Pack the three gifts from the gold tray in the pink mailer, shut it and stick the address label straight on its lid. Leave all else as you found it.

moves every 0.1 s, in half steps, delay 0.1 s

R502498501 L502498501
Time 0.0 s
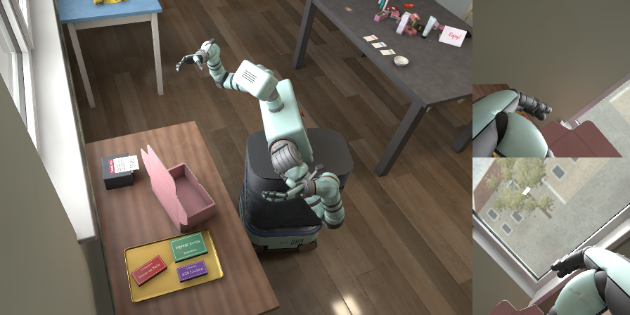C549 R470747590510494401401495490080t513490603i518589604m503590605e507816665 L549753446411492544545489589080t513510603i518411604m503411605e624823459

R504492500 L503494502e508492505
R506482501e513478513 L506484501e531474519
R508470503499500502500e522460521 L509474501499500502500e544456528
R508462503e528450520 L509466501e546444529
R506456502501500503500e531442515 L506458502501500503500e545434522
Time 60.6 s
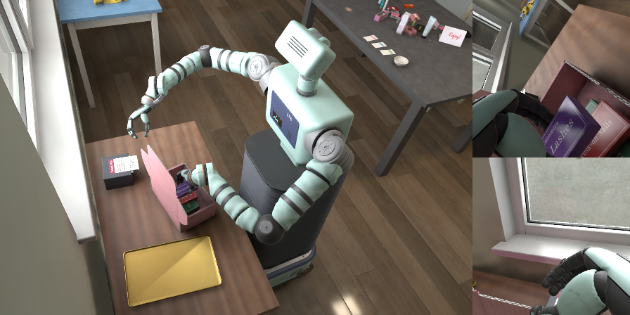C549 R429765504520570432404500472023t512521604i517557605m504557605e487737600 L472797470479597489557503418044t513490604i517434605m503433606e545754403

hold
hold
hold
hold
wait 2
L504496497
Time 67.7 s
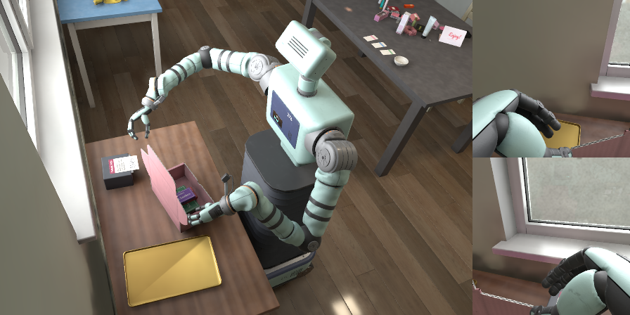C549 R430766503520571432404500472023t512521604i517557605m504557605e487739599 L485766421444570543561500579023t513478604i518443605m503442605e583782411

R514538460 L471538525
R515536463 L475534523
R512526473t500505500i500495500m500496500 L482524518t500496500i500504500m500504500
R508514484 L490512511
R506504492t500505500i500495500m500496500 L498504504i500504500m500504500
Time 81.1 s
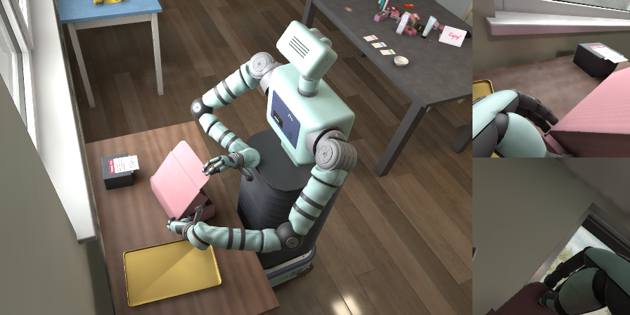C549 R495767463420526446478404485000t512538604i518547605m500547606e485762544 L472804439507562578597477510040t513486604i518434606m503434605e565774408

R503544504488500519500
R496544500492500511500t505526486i498478489m504485492e526528507 L501502503500502500500t497499500i500503499
R488546493495500506500t505527484i498479489m504487494e526526507 L501502503t497500500i500505499m500502500
R481544488498502504500 Lt499494499i500505500
R483536489 Lt500492499
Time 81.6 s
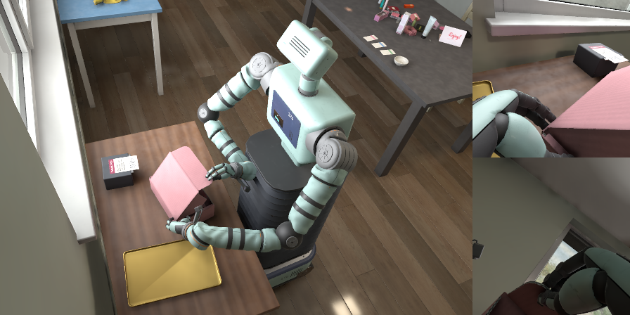C549 R496777464418509444493400495000t513537604i519547605m504547605e491769546 L472804438507562578597477509042t513486605i517430605m503432605e564774408

R489524492501500498500i498481491m500489495
R489516494
R489512494t505531482i498483492
R491508495 Lt500494499
hold
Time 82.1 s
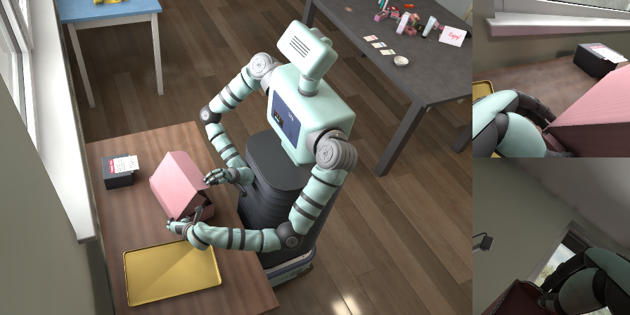C549 R495781463417506444495400496000t512536604i518546605m503549605e494772545 L472804438507562578597477509040t513484605i517429605m503432605e565774408

hold
hold
R491508495t503523489i498487495m501491497
R489512494t501507498i499496499m500497500
R487518491t500499500i500501500m500501500
R485520490505500491500t500501500i501500500m500499500 L503502504500500500500
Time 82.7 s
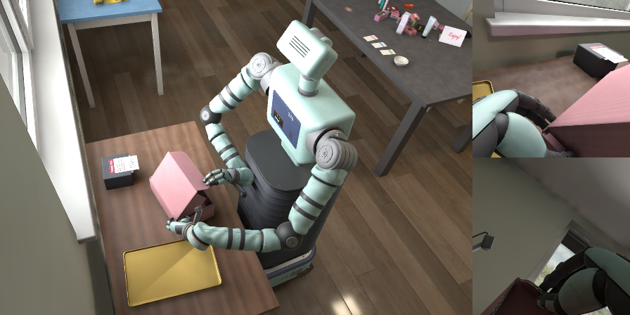C549 R494782463417506444495400496001t512534605i518547605m503549605e494772545 L472804438508562578597477509040t514483604i517430605m503432605e564774408

R484520492t500502499i501500500m500500499
R484518492504502493500t500504498m500498499
R485516490504502493500t500502498i500502499m500501499
R485512490505500494500t501502498m500500499 Lt499497500i500503500
R483508489506500492500t501496498i499506499m500505499 Li500502500m500501500
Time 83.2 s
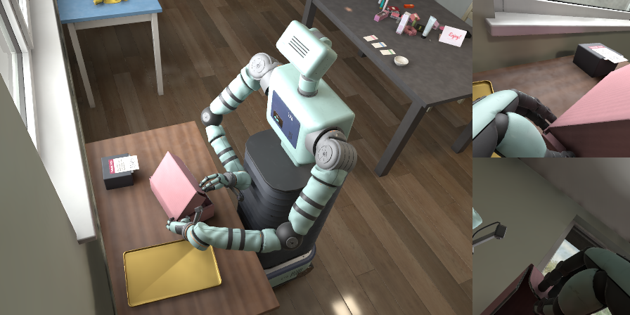C549 R491788461418511444491401494011t512528605i519551606m503554606e495773544 L472804438507562578597477509039t514483604i517430605m503433605e565774408

R483504489507500488500t501497498i499504499m501502499 Lt499499500
R491500495507500486500t501491499i499509499m501507499 Li500501500
R501496503509500487500t500494501i498508500m501505500 Lt499500500
R511490510510500485500t500490501i499509500m501510499
R519484515511502483500t500494501i500504501m501508500
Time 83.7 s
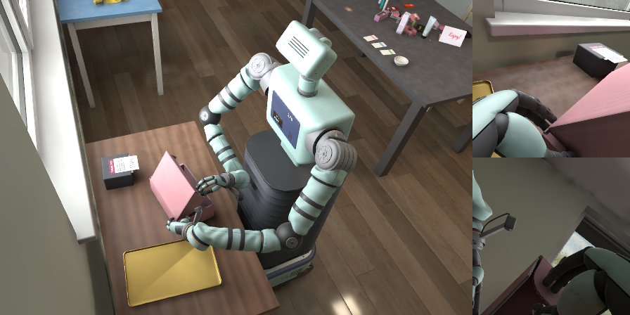C549 R489789459419522445482402488026t513522604i518560604m503562604e493771544 L472804438508562578597477509039t514484605i517431605m503433605e565774408

R523480517515502481500t500491501i501506501m501511500
R523474517517500477500t500495500i501503501m500504501
R519468515516500474500t500494500i500505500m499502501
R516466513516500474500m499498501e489492508
R515462510517500475500t500495500i500505499m500499500e489492503 Lt499499500
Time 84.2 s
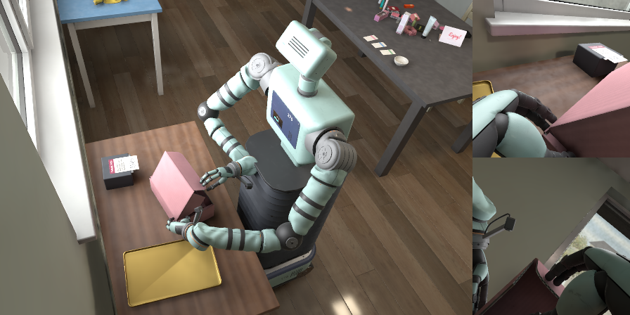C549 R495784463426545450462411475046t513512605i518570606m504573605e491770549 L472804438508562578597477509039t514484605i517431605m503433605e565774408

R511458508517500475500t500496500i500505500e496496503
R508452506515500476500t500496500i500503500m500501500e500498500
R504446505515500476500t500496500i500500501m500502500e503500495
R498444499517500477500t500496500i500499500m500503500e506504485
R492444494517500477500i500501500m500503500e509506478 Lt499499500
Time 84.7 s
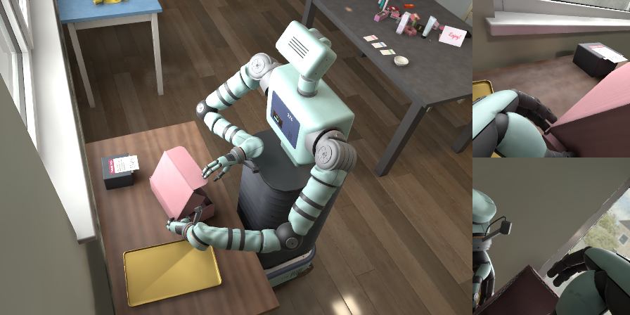C549 R498773465440569459443428461055t512506605i518575605m504573605e490769550 L472804438508562578597477509039t514484605i517431605m503433605e565774408

R485444490517502477500i500501500e511506470 L501500503i500499500
R478446486515502476500e513504462 Lt498500500
R473456483515500476500e512502459
R467468481517500477500 Lt499498500i500501500
R463478476516500479500 Lt499496500i500503500
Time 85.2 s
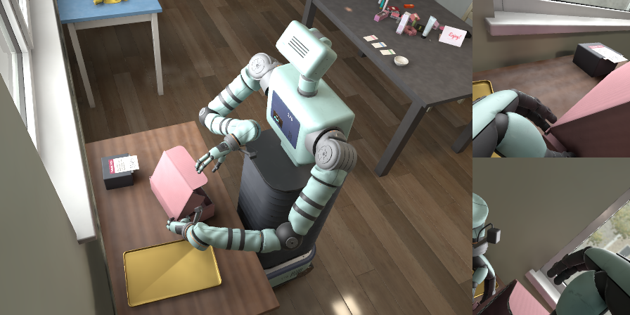C549 R493760462459587472428450452059t512504605i518576606m504576605e494771541 L472804438508562578597477509040t514485605i517430605m503433605e565774408

R461484475513500480500 Lt499495499
R463492476512500481500e491480470 Lt499496499
R466498478511500483500e476470481 Lt498497499i500501500
R474500484507500488500e473470491 Lt498498500i500499500
R484498492504500493500e479478498 Lt498499500
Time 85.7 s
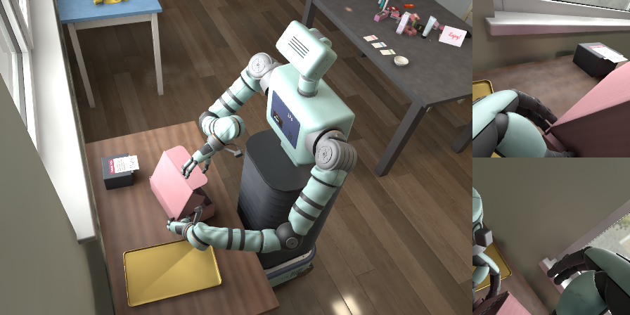C549 R483757455477596485420472446059t512504605i518576606m504576605e493767531 L472805438508562578597477509039t515484604i517432605m503433605e565774408

R492498498502500496500e487488500
Lt498499500m500499500
Lt498502500i500503500m500501500
Lt498503500
Lt497503500
Lt497503500i500502500
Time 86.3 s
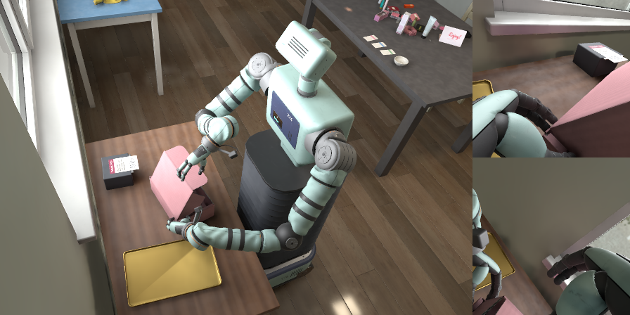C549 R481758454481597487419476446059t512504605i518576606m504576605e491764530 L472805438508562578597477509040t515486605i517432606m503434605e565774408

Li500502500
L502496501t496502500
Li500502500
Lt498501500
Lt501499500
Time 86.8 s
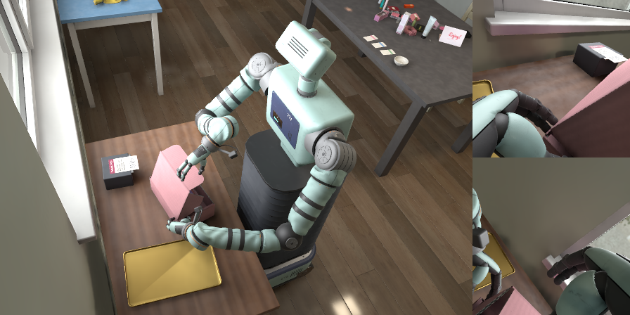C549 R481758454480597487419476446059t512504605i518576606m504576605e491764530 L472805438508562578597477509041t512488605i517434606m503434605e565774408

hold
Li501502499
R497496501 L501496503i500501500
R492500498 L498494504t501498500i500499500
R488508496 L497494505t502498500i500499500
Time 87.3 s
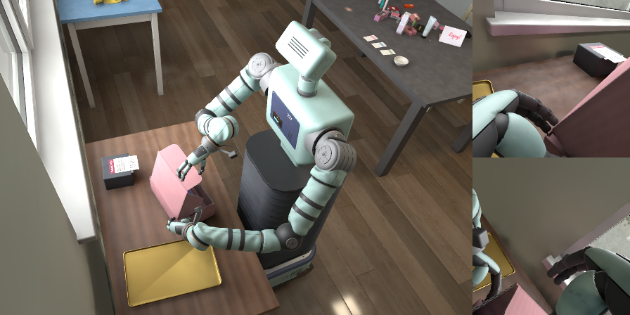C549 R481758454480597487419476446059t512504605i518576606m504576605e490764530 L472804438508562578597477509041t512488605i518435605m503434605e565774408

R488518498501498498500t500499500 L499498506
R496530503503498495500 L499500506
R508538506503500495500t500499500m500501500 L500502504
R515544510503500495500
R518546514
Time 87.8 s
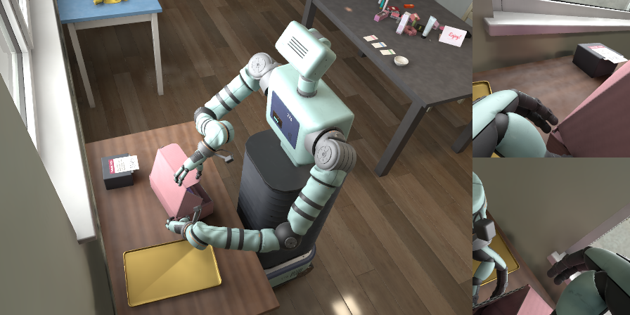C549 R479765453483598489419480445060t512503605i518576606m504576605e490765534 L471805439508562578597477509040t513487605i518434605m503434605e564774409

R521546516e504514527
R519544515i500501500 L501498503
R518544514499500502500t501510500i500494500m500496500
R514542512497500505500t502523498i500485500m500491499
R511540508495500506500t503532494i499477498m500487498 Lt499500500
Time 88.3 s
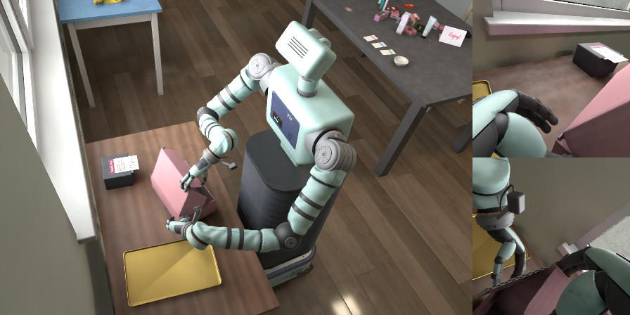C549 R484777457484598489419480445059t512505605i518577605m504577605e492769540 L471805439508562578597477509040t513487605i518434605m503434605e564775409

R510540507495500506500t502523496i499481499m500489499 L502498501
R508540506497500505500t500506499i499488500m500493500
R503536504497500505500t499492501i500495500m500498501
R500534500495500506500t500487502i500499500m500500501e494496515
R500536500494500508500t500487502i500500501m500501501e493496514
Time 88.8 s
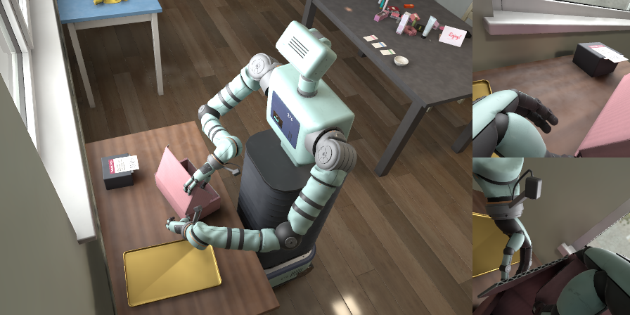C549 R485785457475596483421470446035t513524603i517572605m504572604e492771546 L471805439508562578597477509040t513487605i518434605m503434605e564775409

R499542502495500509500t500491501i500502501
R501550503494500511500t500494500i500502500m500502500
R503558506493498514500t500496500i500501500m500502500
R497498501500500500500t500498500e500500500
Rt500501500m500499500
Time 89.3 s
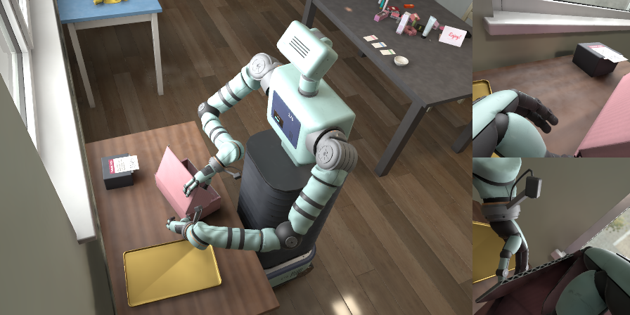C549 R484787456467591475424459450056t513507605i517576605m503574605e491770549 L472805439507562578597477509040t512487605i518434605m503434605e564774409

R496506500t500503500m500499500 L499496502
R501504503m500498500
hold
hold
R499500502t500503500
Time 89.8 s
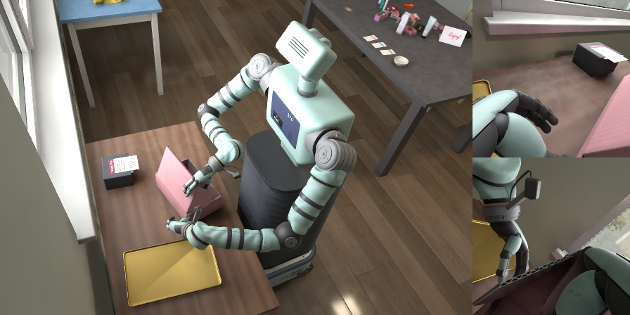C549 R484786456469592477423462449056t513506605i517576606m503573605e492771548 L471805439508562578597477509040t512487605i518434605m503434605e564775409

Rt500504500
R500498500t500505500
R500496500
Rt499500501i500504500m500504500
R501496503t499490500i500512499m500510500
R503494504500500500500t499486499i500515497m500512500
R504492505503498499500t499487498i500512496 L502498501
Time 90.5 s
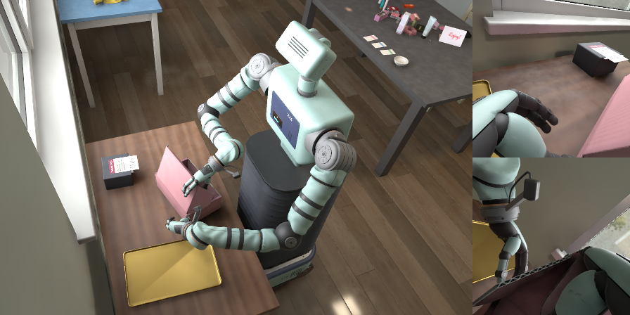C549 R484785456469592478423462449069t513500605i517585605m503579605e492771548 L471805439508562578597477509040t512487605i518434605m503434605e564775409

R503490506504498497500t499491498i501507497 L503496499i500501500m500501500
R503486506505500496500t499495498 L504494493500496500500
R505484507505500496500t499499499i500499501 L507490488497490501500t500499500
R507480508505500494500t500501499i500496502 L512482486497482501500i500501500
R504476509506500492500t500503500 L516472490496476503500
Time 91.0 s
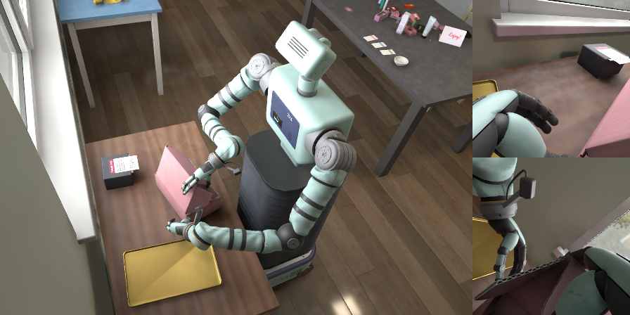C549 R485783458473595481422467447080t512489602i518593602m503585605e493771547 L472804437503563577596477515038t513486605i518435605m503435605e566775408

R504470509506500492500t500506502i500496502e499498488 L520468497495474502500t501493499i500504499m500503499
R504466509505500491500t500507502i500496501 L521464502496474500500t500498500i500502500m500502500
R503462508504500493500t500508502i500496501 L520464504496474500500t500492499i500505500m500503500
R503460506505500496500t500506502 L521464507495472502500t500501500i500499500m500499500
R501456507504500497500 L522462505495472502500t500502500i500499500m501500500
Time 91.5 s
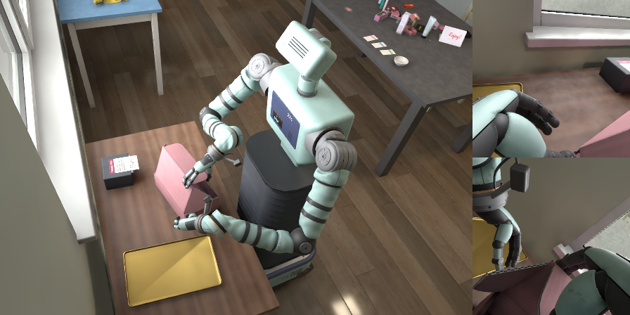C549 R486774460481597486420476445076t513497604i518586605m503585605e494772543 L477795436483567573590479540029t513481604i518439605m503438605e576777406

R500452509501500498500i500498500m500499500e503498477 L524462506496474503500t500503500i500499500m500501500
R492446516499500497500t500498500e501496480 L523464508496474503500m500501500
R483444525496502498500t500500499i500496500m500496500e505498487 L523466508496472500500i500501500m500501500
R473452538491508495500t500503500i500496501m500498500e502502505 L523466508496472500500t500493500i500503500m500501500
R466466552486514493500t500513501i500491502m500495501e499506527 L525466509495474502500t500499500i500501500
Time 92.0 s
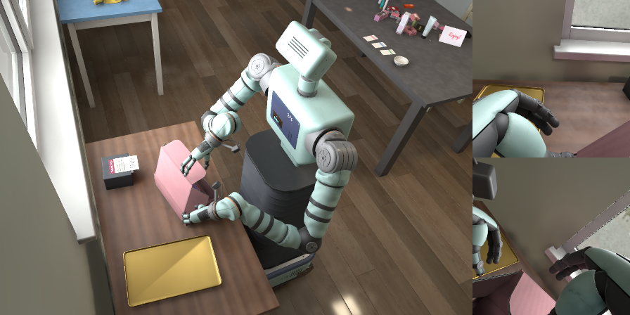C549 R483761464484598485418478446072t513498605i518582605m503583605e496772537 L482786437464569562576483563032t513483604i518438605m504438605e583781410

R459478560480518492500t501524499i499484501m500491500e498510546 L527468509495474502500t500494499i500504499m500503499
R457486565476522490500t500499499i500500499m500498500e500512561 L527466509495472502500t501490498i500507499m500505499
R456490567476524490500t499496499i500502499m500496500e504512565 L526468511495472502500t500502501i500500501m500501501
R456494567476524490500t499496499i500501499m500495500e508510567 L527470514495474502500t500504501i500497501m500498501
R457496565476522490500m500495500 L528474515495474502500i500497501m500499501
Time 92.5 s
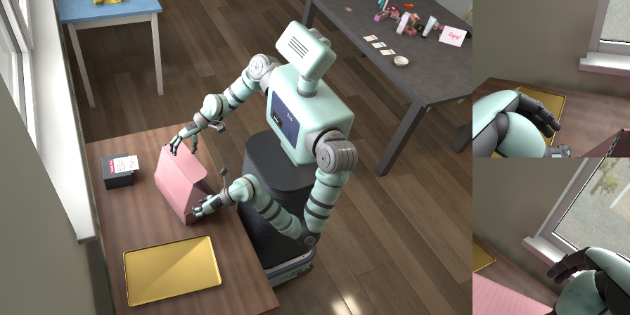C549 R471756480489594468408478468057t513507605i517576606m503576605e497775550 L489777438448571547557488581022t513477604i518443605m504441605e584786419

R459500565476522490500t500504500i500494500m500495500 L528474515495472502500
R459504565477524488500t500504500i500495500m500495500 L529476518493472501500i500501500m500501500e493510544
R461508565477524488500t500505500i500495500m500495500 L531480518493474501500t500499500e495506531
R464512565476524490500i500495500m500495500 L532484521495474502500i500501500m500501500e497508541
R467518562476524490500t500504500i500495500m500495500 L532488526495474502500e499510554
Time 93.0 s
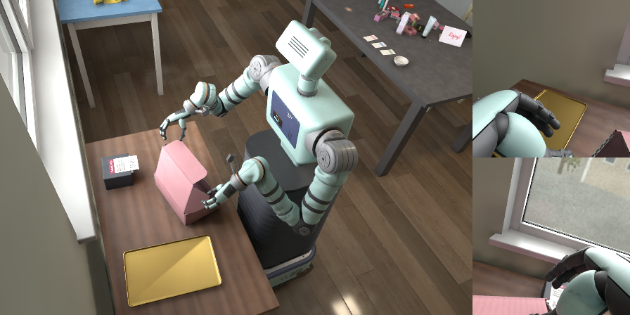C549 R460758498490586449401485493043t513513604i517568605m504568606e503778568 L496771442436572528534493594026t513480604i518441605m504441606e584790431

R472526562476524490500t500503500i500495500m500495500 L531492527495472502500t500494499i500504499m500503499e502508556
R478534559478524491500t500504500i500495500m500495500 L528496528495472502500t499500500i500501500m500501500e506506553
R492542550478522491500i500494500m500495500 L526500527495474502500t499500500
R502544539480520492500t500504500i500495500m500495500 L523504525496478503500
R505532525488516493500t500504500m500496500 L518502518496484503500t500501500
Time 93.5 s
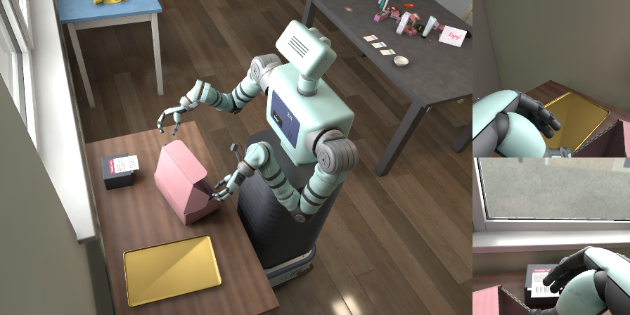C549 R454767513486573433402496517030t513517604i517560605m504560606e519783580 L504771448430571507509499600022t512478604i518443605m504443605e585791446

R507520513493510496500t500501500m500499500 L511500510497490501500
Rt500509498i500493498m500496498 L505500503
Rt500502500i500499500m500499500
R504496497500500500500t500507499i500495499m500497499
Rt500498501i500503501m500501501
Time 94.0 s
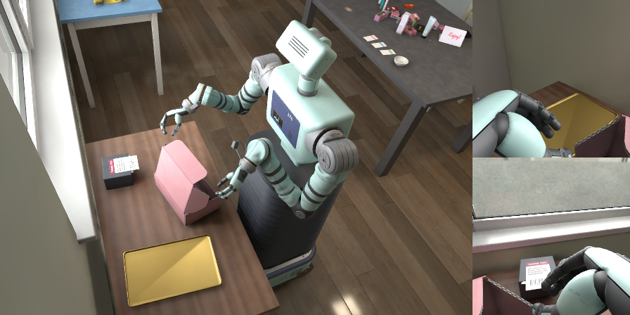C549 R454771516483570431403500523018t513524604i517554605m504556605e528786581 L505771450429571502502500600023t512479604i518443605m504443605e586792450

hold
hold
R504496497
Rt500499500 L504498497
hold
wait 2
